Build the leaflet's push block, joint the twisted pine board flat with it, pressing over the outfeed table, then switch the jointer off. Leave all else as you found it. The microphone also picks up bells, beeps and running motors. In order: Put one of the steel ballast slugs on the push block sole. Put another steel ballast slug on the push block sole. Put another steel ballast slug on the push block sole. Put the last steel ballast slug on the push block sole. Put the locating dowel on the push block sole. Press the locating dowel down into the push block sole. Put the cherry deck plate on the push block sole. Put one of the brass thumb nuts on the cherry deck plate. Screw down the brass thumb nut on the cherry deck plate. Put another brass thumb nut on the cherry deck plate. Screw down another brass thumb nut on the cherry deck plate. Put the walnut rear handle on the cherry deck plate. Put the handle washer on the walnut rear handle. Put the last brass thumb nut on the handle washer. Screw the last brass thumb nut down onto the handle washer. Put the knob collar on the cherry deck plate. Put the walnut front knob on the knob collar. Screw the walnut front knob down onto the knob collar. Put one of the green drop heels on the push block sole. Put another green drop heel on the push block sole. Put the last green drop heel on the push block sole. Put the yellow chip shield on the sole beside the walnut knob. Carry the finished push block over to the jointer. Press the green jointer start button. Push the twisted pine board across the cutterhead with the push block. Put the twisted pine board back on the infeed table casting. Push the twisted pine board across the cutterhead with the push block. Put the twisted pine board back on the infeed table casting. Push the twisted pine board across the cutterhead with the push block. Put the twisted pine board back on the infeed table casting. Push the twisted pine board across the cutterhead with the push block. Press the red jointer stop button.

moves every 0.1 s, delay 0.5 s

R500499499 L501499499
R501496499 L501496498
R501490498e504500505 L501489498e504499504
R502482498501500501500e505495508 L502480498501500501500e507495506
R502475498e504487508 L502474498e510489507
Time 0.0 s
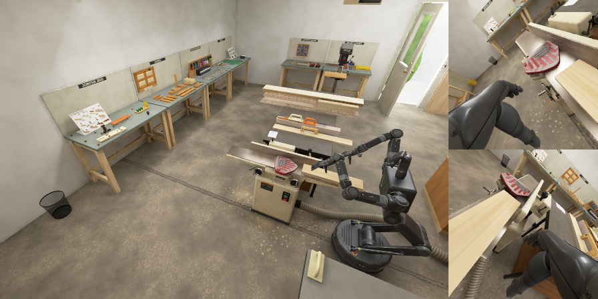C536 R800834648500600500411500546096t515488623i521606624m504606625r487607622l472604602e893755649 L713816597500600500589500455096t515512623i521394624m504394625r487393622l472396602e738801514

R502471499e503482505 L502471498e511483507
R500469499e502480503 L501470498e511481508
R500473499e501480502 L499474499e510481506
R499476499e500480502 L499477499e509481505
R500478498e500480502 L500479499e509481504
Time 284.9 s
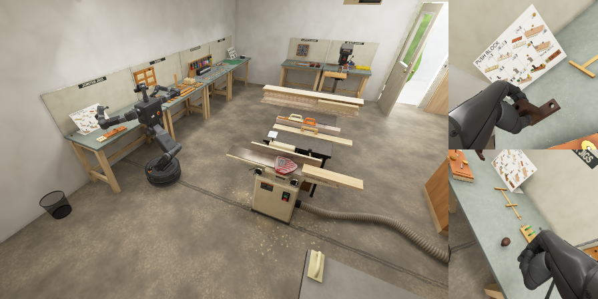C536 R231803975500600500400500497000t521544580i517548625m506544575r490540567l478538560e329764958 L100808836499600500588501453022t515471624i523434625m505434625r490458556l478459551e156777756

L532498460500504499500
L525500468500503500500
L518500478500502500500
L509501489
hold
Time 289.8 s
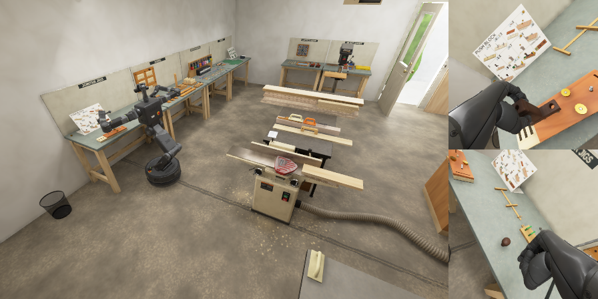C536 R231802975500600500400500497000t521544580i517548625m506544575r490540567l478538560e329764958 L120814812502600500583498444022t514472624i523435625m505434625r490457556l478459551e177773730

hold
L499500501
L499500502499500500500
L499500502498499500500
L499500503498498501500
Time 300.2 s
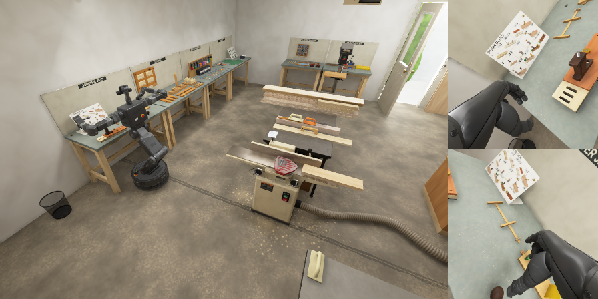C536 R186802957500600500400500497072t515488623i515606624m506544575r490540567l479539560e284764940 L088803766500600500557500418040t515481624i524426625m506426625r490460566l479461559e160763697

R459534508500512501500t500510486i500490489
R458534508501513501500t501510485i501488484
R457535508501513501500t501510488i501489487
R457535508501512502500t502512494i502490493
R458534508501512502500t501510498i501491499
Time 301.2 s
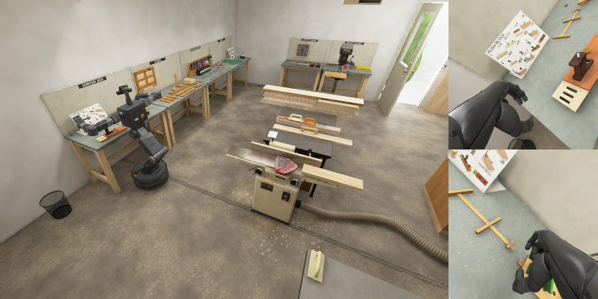C536 R156828964498600500404498528026t516519607i516575608m506544575r490540567l479539560e258773954 L088803766500600500557500418040t515481624i524426625m506426625r490460566l479461559e160763697

R495503502t500497499i500499499
Rt500501500
Rt501504499i501497499r500500499
Rt500501500i500500501m500500501r500500501
Rt501501499i500499500
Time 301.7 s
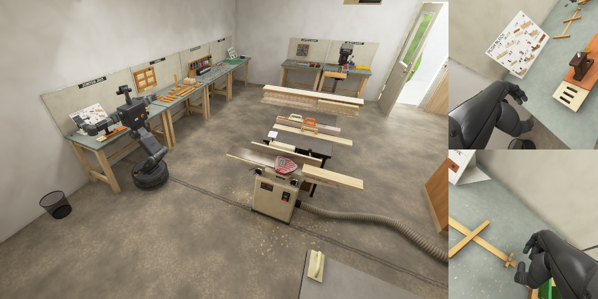C536 R138843967496600501410496544009t517530607i518564608m506544575r490540567l479539560e240781956 L088803766500600500557500418040t515481624i524426625m506426625r490460566l479461559e160763697

Rt500501501i499501501r500500501
R500500501
Ri500501500
hold
hold
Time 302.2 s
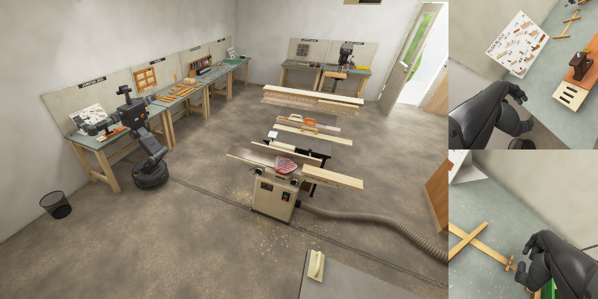C536 R137844968496600502411495545007t517530606i518561607m506544574r490540565l478539559e238782956 L088803766500600500557500418040t515481624i524426625m506426625r490460566l479461559e160763697

R500504498
R500510495
R500516493
R501518494
R500517496
R500514498
R500510500
R500507500
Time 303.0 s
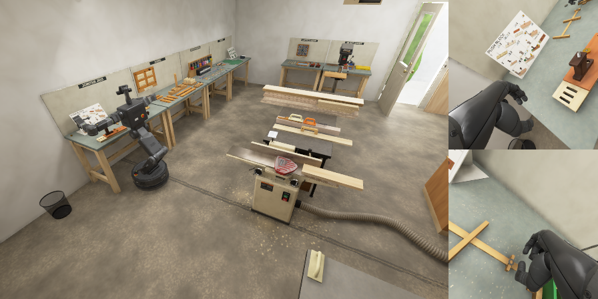C536 R137845967496600502411495545007t517531607i518562608m506544575r490540566l478539559e238782956 L088803766500600500557500418040t515481624i524426625m506426625r490460566l479461559e160763697

hold
R500501500
hold
hold
hold
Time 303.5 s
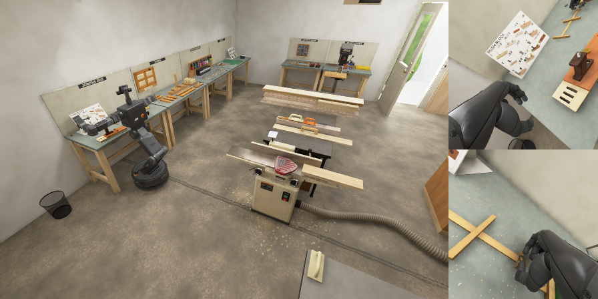C536 R137853965496600502411496545007t517531607i518562608m506544575r490540566l478539559e237785955 L088803766500600500557500418040t515481624i524426625m506426625r490460566l479461559e160763697

R500501501t501500499
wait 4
R500501500t500500501
hold
Rt499500501
hold
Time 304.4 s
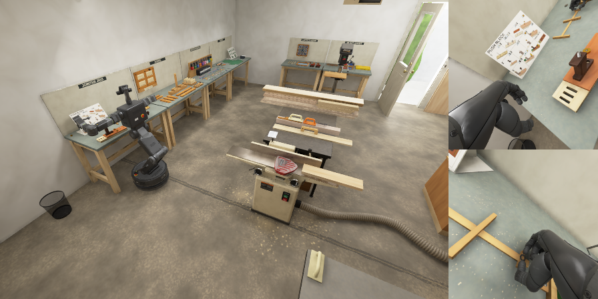C536 R137854965496600502411495545007t518532606i518562608m506544575r490540566l478539559e237786955 L088803766500600500557500418040t515481624i524426625m506426625r490460566l479461559e160763697

hold
Rt500504500i500495500
hold
Ri500495500
Rt500499500i500499499
Rt501502499i501497498m500500498r500500498l501500499
Rt501503498i501496497m500500497r500500497l501500497
Ri501496498m500500497
Rm500500497r500500497
Rt500503499m500500497r500500497l500500498
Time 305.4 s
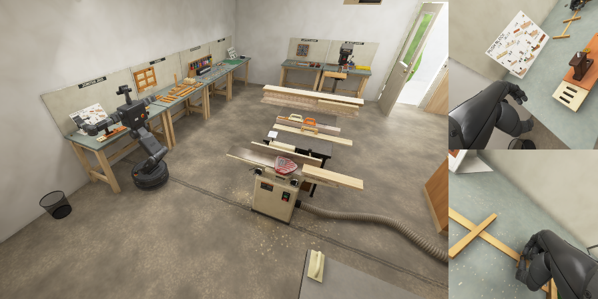C536 R137854965496600502411495545003t517533606i518560608m506544575r490540566l478539559e237786955 L088803766500600500557500418040t515481624i524426625m506426625r490460566l479461559e160763697

Rm500500497l500500498
Rm500500497r500500497l500501498
R500500501
R500497501m500500497r500501498l500501498
R500494501
R499492500
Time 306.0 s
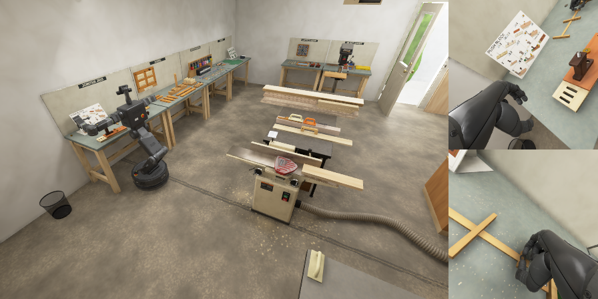C536 R137854965496600502411495545003t518533606i519560608m506544571r490540563l479539556e237786955 L088803766500600500557500418040t515481624i524426625m506426625r490460566l479461559e160763697

R499491500m500501499r499501499l500501499
R500491500t500502499i500498499m500501500l500501500
R500491499m500500501r500501501l500500501
R499492491500498499500m500499502l501499502
R497492480500495500500m500499502r500500502
